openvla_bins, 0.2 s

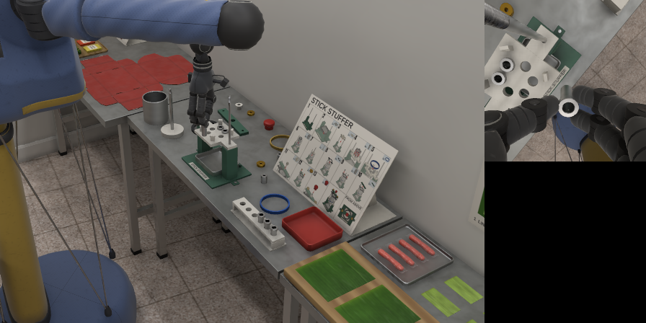R -125 -140 2169, -1 84 54, -40 49 -78, 12, tips 0 -18 176, 15 17 178, -15 17 178. Base. Camera 1330, 1 -83 -56

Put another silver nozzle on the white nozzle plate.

133 112 158 128 126 127 0 128 128 128 128 128 128 128 128 128 128 128 128
